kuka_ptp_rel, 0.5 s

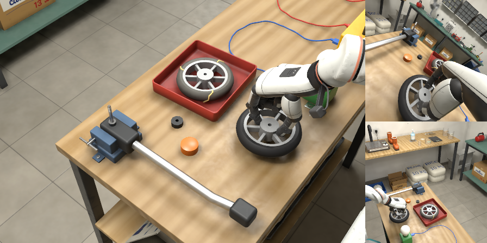R joints 25 -19 141 27 34 -64, 455 -92 61, 0 0 -100, 100 6 0, 22, tips 22 37 176, 22 97 178, 9 62 91, -14 59 81, -31 59 73. Torso joints 421. Camera 171 565 878, 42 -49 -76, -77 -64 -1

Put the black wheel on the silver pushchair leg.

PTP_REL {A1 -4.89, A2 -2.47, A3 -12.79, A4 -15.64, A5 14.31, A6 11.84}
GRIP(7.4)
SET_middle({middle_x 0.0, middle_y 1.8, middle_z -1.4})
SET_ring({ring_x -0.9, ring_y 1.7, ring_z -1.1})
